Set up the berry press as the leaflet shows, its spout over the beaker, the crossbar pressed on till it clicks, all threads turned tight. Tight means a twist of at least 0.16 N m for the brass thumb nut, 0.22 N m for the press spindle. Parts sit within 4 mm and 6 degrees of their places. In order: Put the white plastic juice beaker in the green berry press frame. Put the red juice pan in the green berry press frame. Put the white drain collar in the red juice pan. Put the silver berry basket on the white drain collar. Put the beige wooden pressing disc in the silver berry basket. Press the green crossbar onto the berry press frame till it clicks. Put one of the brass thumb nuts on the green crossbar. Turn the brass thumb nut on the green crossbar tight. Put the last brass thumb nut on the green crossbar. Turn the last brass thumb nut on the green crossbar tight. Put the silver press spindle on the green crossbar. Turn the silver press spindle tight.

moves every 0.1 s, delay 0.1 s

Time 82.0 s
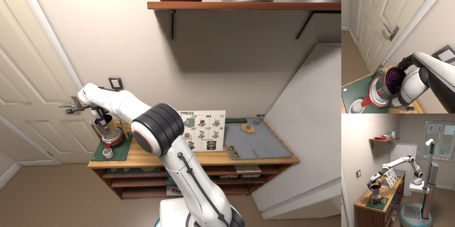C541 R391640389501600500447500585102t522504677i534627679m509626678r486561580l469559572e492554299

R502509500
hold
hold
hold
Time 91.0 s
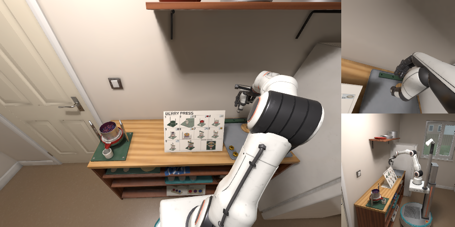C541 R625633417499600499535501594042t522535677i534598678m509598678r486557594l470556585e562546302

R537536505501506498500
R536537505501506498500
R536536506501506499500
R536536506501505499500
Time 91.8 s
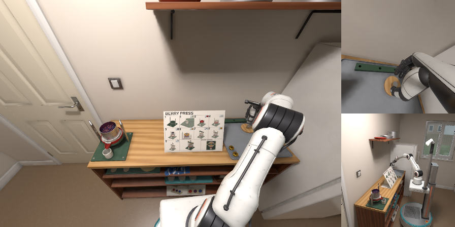C541 R658665422500600499546501589042t522535677i534598678m509598678r486557594l470556585e582570317

R519523503
R510517502
R503508501
hold
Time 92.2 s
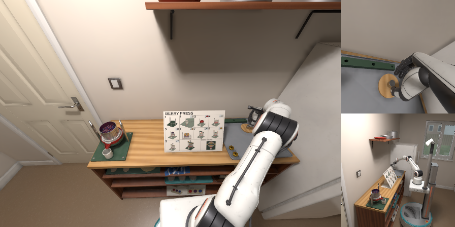C541 R664673423499600500546501589042t522535677i534598678m509598678r486557594l470556585e587577319

hold
hold
hold
R498499499
R497499499
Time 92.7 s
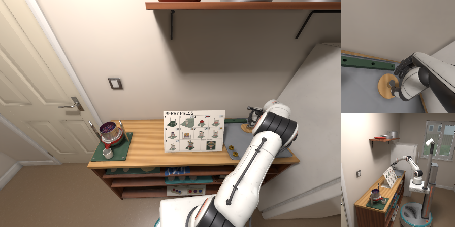C541 R664673423500600500547500588042t522535677i534598678m509598678r486557594l470556585e586576319

hold
hold
hold
R500505499
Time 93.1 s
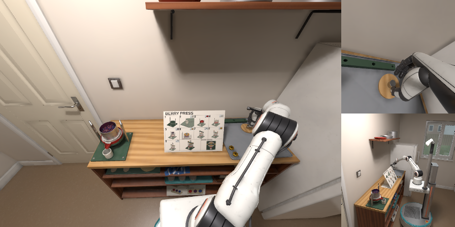C541 R664673423500600500547500588042t522535677i534598678m509598678r486557594l470556585e586576319

R500511499500501499500
R499516498
R499515499t500503500i500498500m500498500
R499513499t500505500i500495500m500495500
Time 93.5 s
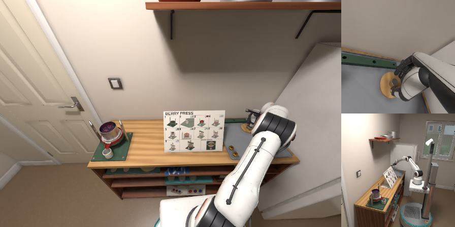C541 R664680423501600500547500588041t522536677i534598678m509598678r486557594l470556585e587579320

R500508499t500505500
R499504499t500504500i500495500m500495500
Rt500508498i499496499m500497499r500500499l500500499
Rt499501500i500498500m500499500r499500500l501500500
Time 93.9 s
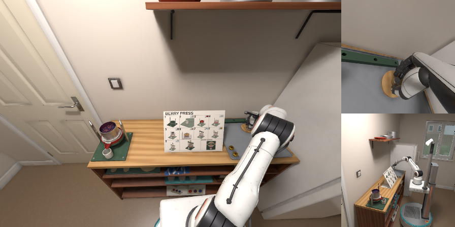C541 R664683423501600500547499588028t522542676i534591678m509592678r486557594l470556585e587580321

Rt500507498i500497499m500497499r500500499l500500499
Rt502519495i499491498m500491497r500500496l500501497
Rt504535487i498483494m499483493l501500496
Rt504539483i497480493m499482492r500500496l501501496
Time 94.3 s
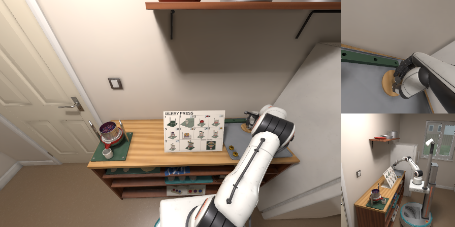C541 R664683423501600500547499588017t522549675i534589677m508587676r486557590l470556581e587580321

Ri497480493r500500496l501501496
Rt503532487i497481494m500485494r500500496
Rt502524491i497484495m500488495r500501496l500501497
Rr500501496l500501497
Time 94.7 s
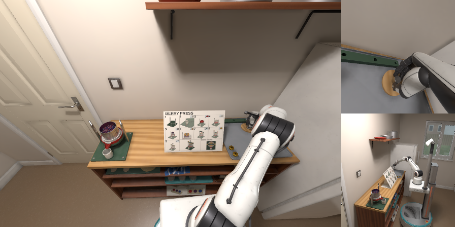C541 R664683423501600500547499588017t522549675i534589677m509587676r486558585l470558577e587580321

Rt502525491m500488495r500501496l500501497
R499497499
R499490498r499501497l500501497
R498480498
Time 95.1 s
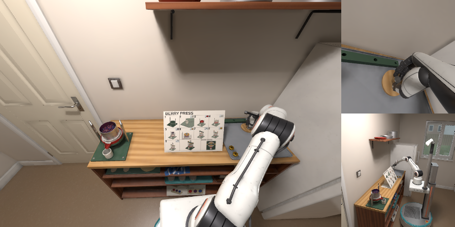C541 R664680423501600500547499588017t522549675i534588677m509587676r486559581l469559573e587579320

R492468497t503530488i497482494m499486494r499502498
R483461495t504534486i496480493m499484493
R474457492500499500500t504538483i496478492m499482492r500502499
R467458490499498500500
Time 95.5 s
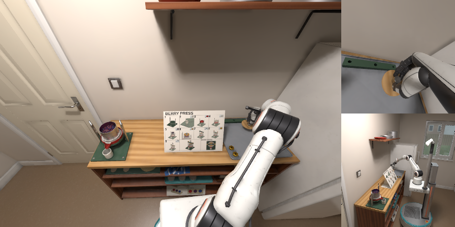C541 R656664421501600501547498588016t522549675i534588677m508587676r486560579l469559572e581567316

R464458489499498500500
R464457489499497501500
R464458490499496501500
R464458490499496501500
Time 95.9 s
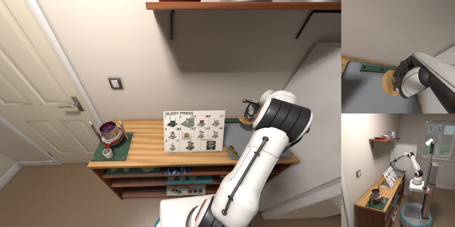C541 R642648417502600501544498590016t522550675i534588677m508587676r486561579l469559572e570553307

R464458489499496501500
R464457489499496501500
R464458489499496501500
R464458489499496501500
